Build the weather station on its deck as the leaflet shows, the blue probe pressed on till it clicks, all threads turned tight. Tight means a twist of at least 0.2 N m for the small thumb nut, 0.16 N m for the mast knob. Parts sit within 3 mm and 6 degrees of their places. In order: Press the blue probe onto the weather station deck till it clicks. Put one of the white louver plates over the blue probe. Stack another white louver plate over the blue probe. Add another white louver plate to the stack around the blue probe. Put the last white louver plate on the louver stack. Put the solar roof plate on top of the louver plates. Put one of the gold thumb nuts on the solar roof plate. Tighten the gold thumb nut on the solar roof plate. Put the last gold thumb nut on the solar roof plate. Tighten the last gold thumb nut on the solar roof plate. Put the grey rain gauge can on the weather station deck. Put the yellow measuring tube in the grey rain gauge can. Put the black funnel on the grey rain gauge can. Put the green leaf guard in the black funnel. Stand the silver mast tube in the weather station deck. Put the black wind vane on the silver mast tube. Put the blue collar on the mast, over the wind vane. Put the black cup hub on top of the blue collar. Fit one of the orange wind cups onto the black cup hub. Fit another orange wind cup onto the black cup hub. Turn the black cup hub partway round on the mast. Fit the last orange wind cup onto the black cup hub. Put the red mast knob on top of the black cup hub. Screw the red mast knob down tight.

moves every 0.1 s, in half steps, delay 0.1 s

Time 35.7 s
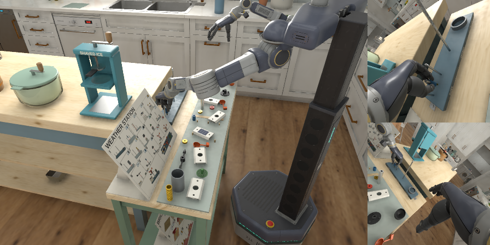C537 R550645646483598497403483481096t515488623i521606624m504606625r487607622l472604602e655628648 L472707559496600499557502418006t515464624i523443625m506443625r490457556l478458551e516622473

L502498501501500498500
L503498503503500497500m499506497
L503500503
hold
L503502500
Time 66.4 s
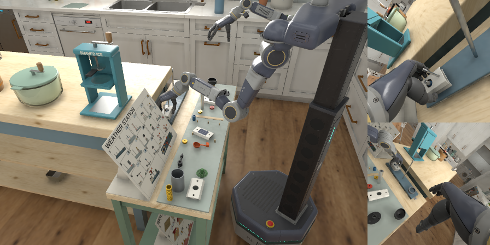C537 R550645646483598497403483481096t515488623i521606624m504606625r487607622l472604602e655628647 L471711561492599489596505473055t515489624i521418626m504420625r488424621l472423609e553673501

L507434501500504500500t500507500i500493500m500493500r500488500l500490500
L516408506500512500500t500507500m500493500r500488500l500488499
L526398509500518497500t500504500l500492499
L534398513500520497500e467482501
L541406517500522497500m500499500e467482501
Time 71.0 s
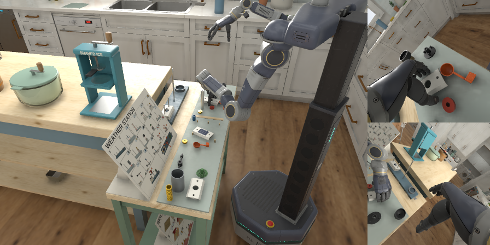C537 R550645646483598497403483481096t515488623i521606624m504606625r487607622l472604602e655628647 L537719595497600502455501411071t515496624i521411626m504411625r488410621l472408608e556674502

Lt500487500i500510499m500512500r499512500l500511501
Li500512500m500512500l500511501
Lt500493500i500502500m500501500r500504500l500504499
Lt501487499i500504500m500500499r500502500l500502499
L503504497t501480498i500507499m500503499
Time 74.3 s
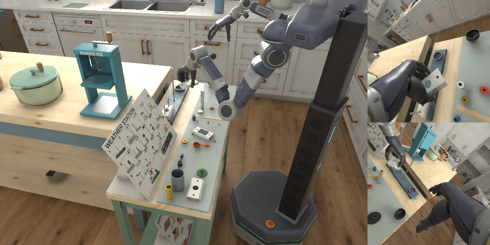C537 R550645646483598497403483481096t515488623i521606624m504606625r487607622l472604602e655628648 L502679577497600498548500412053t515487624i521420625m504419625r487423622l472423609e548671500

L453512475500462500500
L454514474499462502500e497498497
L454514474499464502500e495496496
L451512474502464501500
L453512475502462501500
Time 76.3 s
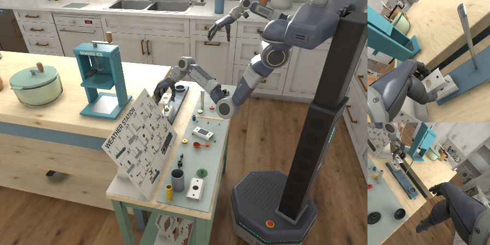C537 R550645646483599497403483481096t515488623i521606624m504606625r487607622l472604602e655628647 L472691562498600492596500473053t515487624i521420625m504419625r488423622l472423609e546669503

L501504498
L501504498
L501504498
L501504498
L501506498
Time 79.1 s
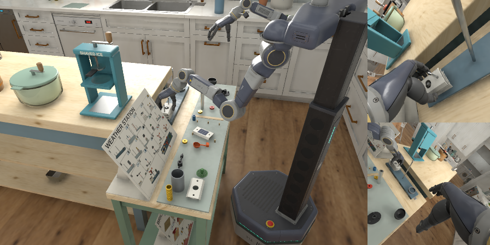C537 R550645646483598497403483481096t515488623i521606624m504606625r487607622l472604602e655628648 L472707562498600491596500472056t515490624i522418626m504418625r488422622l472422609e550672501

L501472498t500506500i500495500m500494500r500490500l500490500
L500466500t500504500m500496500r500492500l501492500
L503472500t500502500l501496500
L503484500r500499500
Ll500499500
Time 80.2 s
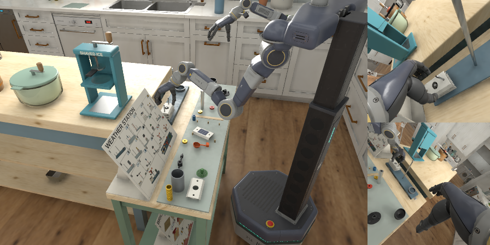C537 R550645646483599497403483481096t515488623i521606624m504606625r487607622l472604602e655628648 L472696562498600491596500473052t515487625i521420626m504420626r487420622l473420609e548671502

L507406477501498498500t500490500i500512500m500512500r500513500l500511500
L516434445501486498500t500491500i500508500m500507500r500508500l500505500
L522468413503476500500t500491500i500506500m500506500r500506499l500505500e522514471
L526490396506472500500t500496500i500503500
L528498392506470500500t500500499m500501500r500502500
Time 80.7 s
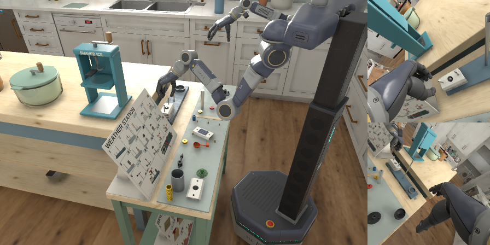C537 R550645646483598497403483481096t515488623i521606624m504606625r487607622l472604602e655628648 L475679548498600493599500485024t515473625i521434626m504434626r488434622l472432609e546670500

L528500392504472498500t500495498i500504499m500503499
L526500393503472500500t500498500i500501500m500501500
L528500394503472500500
L529500393504472501500t500501501i500498500
L529500393504472501500i500499500
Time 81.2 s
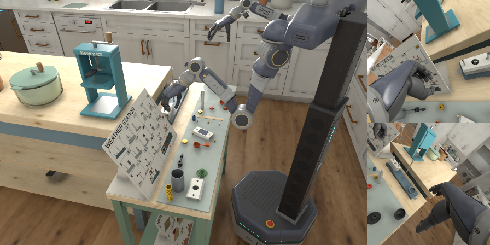C537 R550645646483599497403483481096t515488623i521606624m504606625r487607622l472604602e655628648 L482679519500600498599501512019t515470624i521437625m504436625r488435622l472433609e561676494

L528500394504472498500
L528500394501472498500
L528500394500472500500
L528500394500472500500
L528500394500472500500
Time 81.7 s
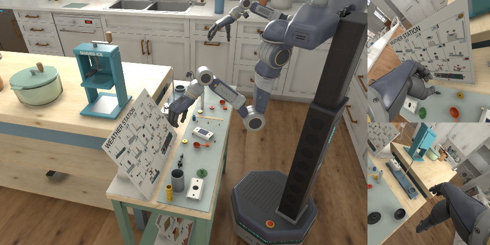C537 R550645646483599497403483481096t515488623i521606624m504606625r487607622l472604602e654628647 L490679490500600501593500537020t515471624i521436625m504436626r488435622l473433609e572679494

L528498394498472499500
L526498396498472499500e503498487
L526500396500472500500e500498484
L528500394500472500500
L528500394497472500500
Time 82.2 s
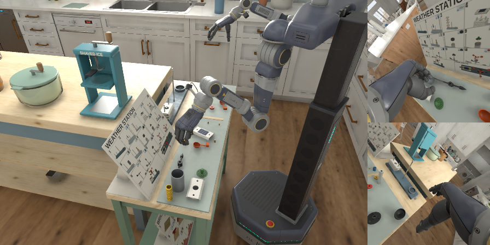C537 R550645646483598497403483481096t515488623i521606624m504606625r487607622l472604602e654628647 L497679462500600501579499561020t515471624i521436625m504436626r488435622l472433609e574679492

L528500394497472500500
L528506397500470500500
L526518406500472500500
L518552436498482499500
L509586468
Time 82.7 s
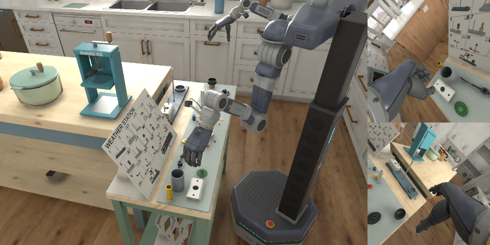C537 R550645646483599497403483481096t515488623i521606624m504606625r487607622l472604602e654628647 L503682435500600501561500579020t515471624i521436625m504436626r488435622l472433609e571678488

L505604488
L504602498499500502500
L503586503
L500564503
L502534501
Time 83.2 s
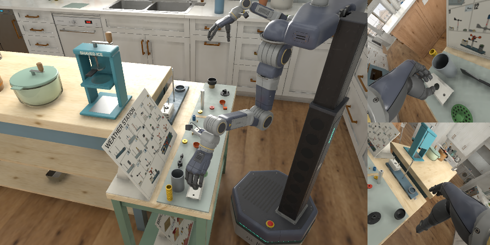C537 R550645646483599497403483481096t515488623i521606624m504606625r487607622l472604602e654628647 L504708432500600500560500580020t515471624i521436625m504436626r488435622l472433609e580680496

hold
hold
hold
hold
L503514500
L504528498500502500500
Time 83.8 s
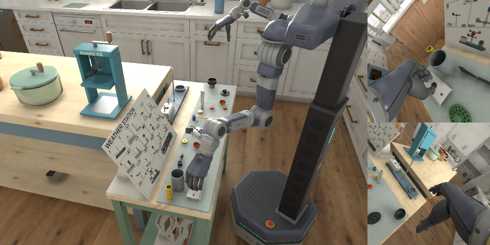C537 R550645646483599497403483481096t515488623i521606624m504606625r487607622l472604602e654628647 L504711433500600500560500580020t515471624i521436625m504436626r488435622l472433609e581680497

L504526498
L504516498
L507508498
L511508496
L518508494
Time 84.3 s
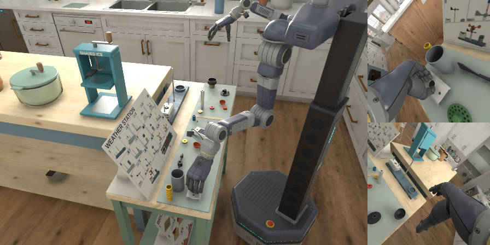C537 R550645647483598497403483481096t515488623i521606624m504606625r487607622l472604602e654628647 L505714432499600500561500579019t516470624i521436625m504436626r488435622l473433609e582680498

L525508493
L528508492t498501500
L528508492
L522508496t497502501
L517508496t497503501
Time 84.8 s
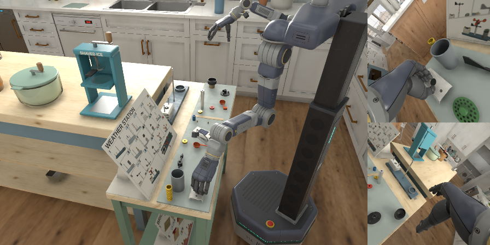C537 R550645646483598497403483481096t515488623i521606624m504606625r487607622l472604602e654628647 L510715431499600500561501579018t516469624i521436625m504436625r488435622l472433609e584680500

L511502496m499499500
L507496498t498504501
L503486500
L500476500t500501500
L501482498t501499500m501500500
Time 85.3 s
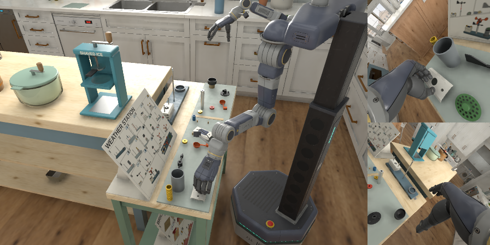C537 R550645646483599497403483481096t515488623i521606624m504606625r487607622l472604602e654628647 L512713431500600500561500579022t514472625i521436625m503435625r488435622l473433609e585680501

Lt501499499
hold
hold
L498498499501510498500t501504500i500496500m500496500r500496500l500496500
L498498499504520495500t501512500i500487500m500488500r500488500l500487500
L500498497505528494500t500520500i500480500m500480500r500484500l499480500
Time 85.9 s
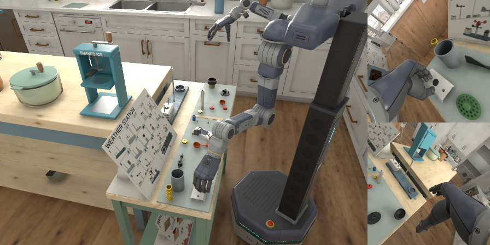C537 R550645646483599497403483481096t515488623i521606624m504606625r487607622l472604602e654628647 L511711430500600500563500577022t515472624i521435625m504434625r488434622l472432609e584680500

L498496496507532492500t500521500i500479500m500480500r500480500l500483500
L497496495507534492500l501491499
L497498495507534492500l501497499
L498498496508534494500l500496499
L500498497508534494500r500499500e470494477
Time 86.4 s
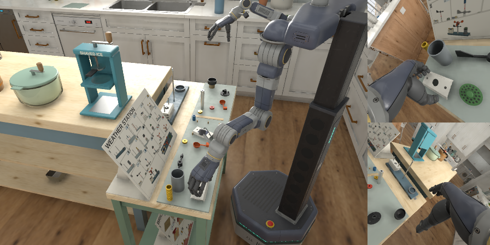C537 R550645646483598497403483481096t515488623i521606624m504606625r487607622l472604602e654628647 L511710430508600504583491555070t515496624i521410626m504411625r487411622l473411609e579680494

L500498497505532494500
L497498497504534498500
L498496496502534504500
L500496497499534507500e487498494
L501498498499532510500
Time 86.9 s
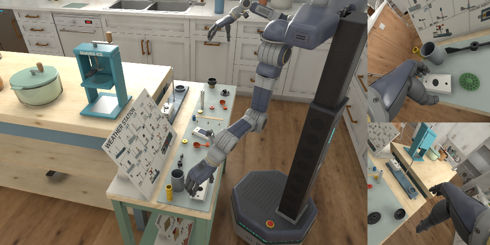C537 R550645646483599497403483481096t515488623i521606624m504606625r487607622l472604602e654628647 L510710429513599505596486525071t515496624i521410626m504411625r487410622l472408608e573678489

L500498500499532510500
L503496497499534510500
L503496497499534510500e482494490
L501498498499534510500
L498498499498532509500
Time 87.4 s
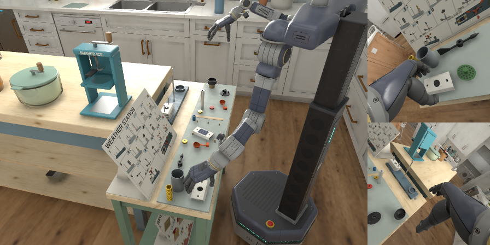C537 R550645646483599497403483481096t515488623i521606624m504606625r487607622l472604602e654628647 L510709429505600502600496494071t515496624i521410626m504411625r487410622l472408608e569677486

L500498497499526507500
L501496498500520506500
L503498500500510503500
hold
hold
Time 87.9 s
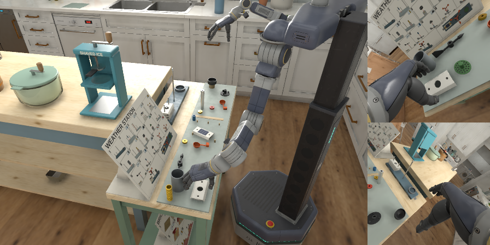C537 R550645646483599497403483481096t515488623i521606624m504606625r487607622l472604602e654628647 L509709429499600501596501473071t515496624i521410626m504411625r487410622l472408608e567676483

hold
hold
L504500498
hold
L503500500
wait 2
L503520500
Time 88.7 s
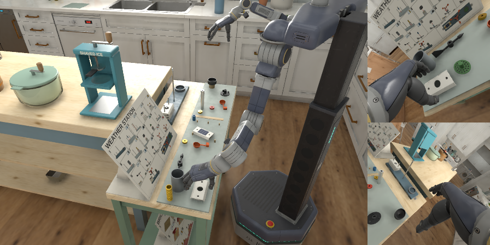C537 R550645646483599497403483481096t515488623i521606624m504606625r487607622l472604602e654628647 L509709429499600501596501473071t515496624i521410626m504411625r487410622l472408608e567676483

L503540500
L503546500e494502510
L501540498500502500500
L501524498
hold
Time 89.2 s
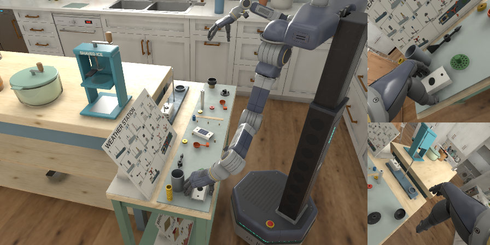C537 R550645646483599497403483481096t515488623i521606624m504606625r487607622l472604602e654628647 L509719429499600501596501472071t515497624i521410626m504411625r487410622l472408608e567676485

hold
hold
Lt499495500i500504500m500504500r500504500l500503501
Lt499487500i500511500m500512500r500511500l500511501
Li500511500r500511500l500512501
Lt500495500i500501500m499500500r500504500l500504500
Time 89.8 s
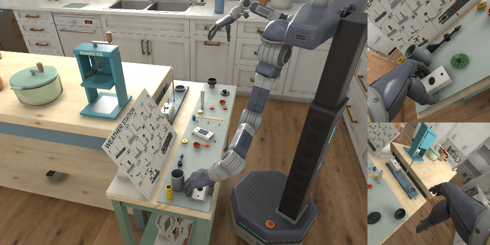C537 R550645646483598497403483481096t515488623i521606624m504606625r487607622l472604602e654628647 L509718428499600500596501472060t515492624i521417626m504417625r487417622l472416610e567676485

L502504501t500487499i500503499m500500499r500503500l500502500
Lt501481498i500507499m500502499
Lt501479497i500509499m500505499
Lt501479498i500510500m500505500r500503499l500502500
Li500511499r500504499l500503500
Lm500505500
hold
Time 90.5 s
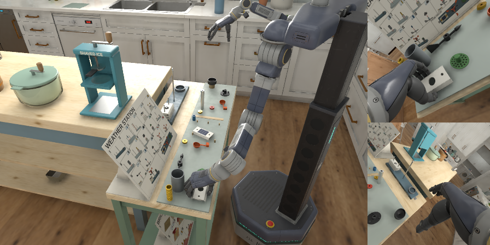C537 R550645646483598497403483481096t515488623i521606624m504606625r487607622l472604602e654628647 L510718428499600500596501472053t515488624i521420625m504419625r487421621l472422609e567676485

L502500501t501479497m500505499
L506470502
L515434505
L526408507
L538398511
L541394514
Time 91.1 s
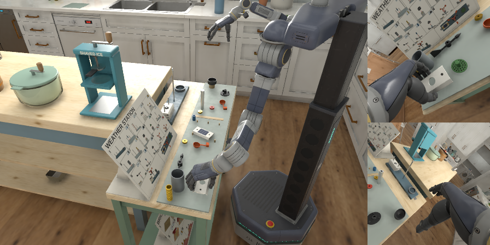C537 R550645646483599497403483481096t515488623i521606624m504606625r487607622l472604602e654628647 L512707429499600500596501472053t515487624i521420625m504419625r487422621l472423609e567676484

L538400514
L528420516
L518440519
L516448519500498500500e517500483
L509454532e540504484
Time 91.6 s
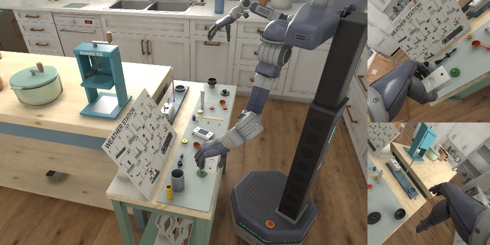C537 R550645646483599497403483481096t515488623i521606624m504606625r487607622l472604602e654628647 L520683434499600500596501472053t515487624i521420625m504419625r487422621l472423609e565675482

L496472565e527510518
L480488594e510514553
L469496606
L468498607
L471500604
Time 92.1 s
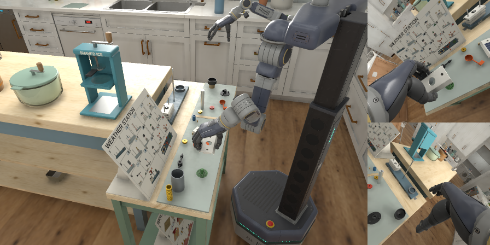C537 R550645646483599497403483481096t515488623i521606624m504606625r487607622l472604602e654628647 L517676453499600500596501473053t515487624i521420625m504419625r487422621l472423609e571678488

L472500603
L472500603
L471498604502498501500
L468498604
L468500604
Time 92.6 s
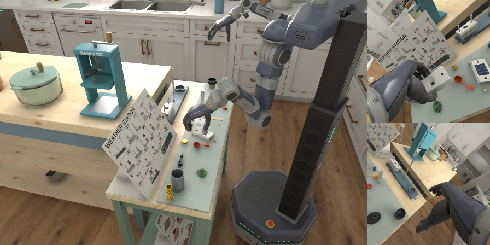C537 R550645646483599497403483481096t515488623i521606624m504606625r487607622l472604602e654628647 L509677482499600500596501474053t515487624i521420625m504419625r487422621l472423609e580680498

L469500603
L471498604
L471498604
L469500603
L469500603
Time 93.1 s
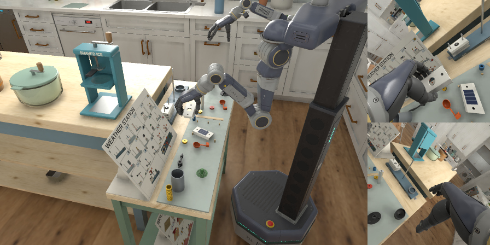C537 R550645646483598497403483481096t515488623i521606624m504606625r487607622l472604602e654628647 L500676512499600500597501474053t515487624i521420625m504419625r487422621l472423609e579680498

L466500603
L460506598
L451516593e439486506
L439526582
L430532572
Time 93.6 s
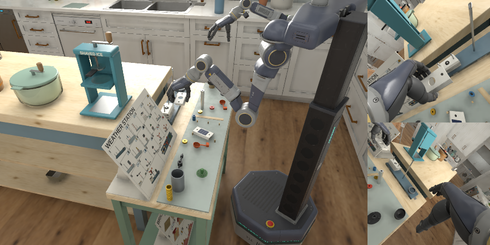C537 R550645646483598497403483481096t515488623i521606624m504606625r487607622l472604602e655628647 L489679540499600500597501474053t515487624i521420625m504419625r487422621l472423609e565677499

L428534568
L435536560
L455536540
L476530519
L492516503
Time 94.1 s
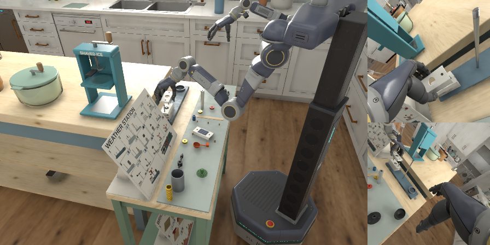C537 R550645646483599497403483481096t515488623i521606624m504606625r487607622l472604602e655628647 L472688557499600499597501474053t515487624i521420625m504419625r487422621l472423609e551672504

hold
hold
L501500498
hold
L500502500498502499500
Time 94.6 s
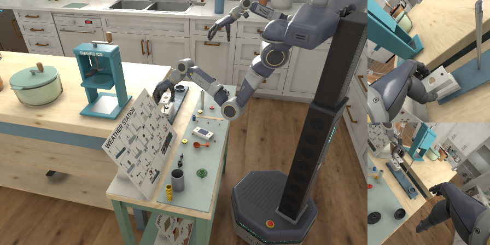C537 R550645646483598497403483481096t515488623i521606624m504606625r487607622l472604602e655628647 L471690558499600500597501474053t515487624i521420625m504419625r487422621l472423609e551672505

L500502500494504498500
L501502498
L501502498
L501504498
L501502498
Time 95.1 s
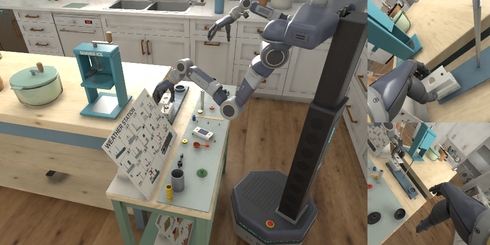C537 R550645646483599497403483481096t515488623i521606624m504606625r487607622l472604602e655628647 L471692558500600497596500472053t515487624i521420625m504419625r487422621l472423609e551672505

L501504498
L501506498
L503508497
L503506497
L501502498i499511499m500506499r501502501
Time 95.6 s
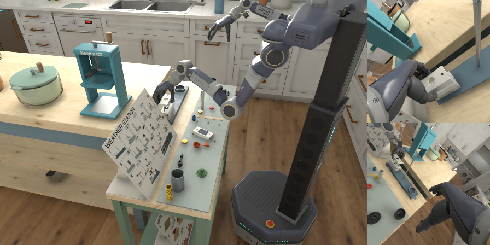C537 R550645646483598497403483481096t515488623i521606624m504606625r487607622l472604602e655628647 L471693558500600497596500472053t515487624i521420625m504419625r487422621l472423609e551672505

hold
hold
hold
Lm500506498r500503499
hold
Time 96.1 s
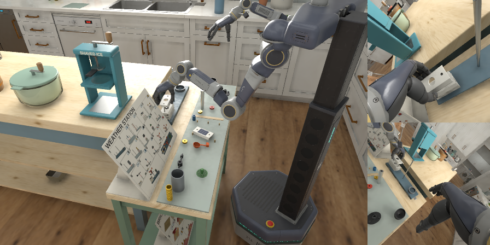C537 R550645646483598497403483481096t515488623i521606624m504606625r487607622l472604602e655628647 L471694558500600497596500472053t515487624i521419625m504419625r488422622l472423609e551672505

hold
L501506498497500503500
L503518500495500503500
L503528500
L503538497
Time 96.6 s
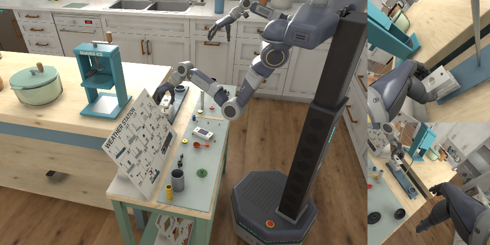C537 R550645646483598497403483481096t515488623i521606624m504606625r487607622l472604602e655628647 L471695558498600496596501472053t515488624i521420625m504420625r488423622l472423609e552672505

L503546497
L503542497
L500520497500500500500t500489498i500507499m500504501l501500500
L500510497t499493499i500502500m500501501r500501500
Lt499496500i501500500m500500501
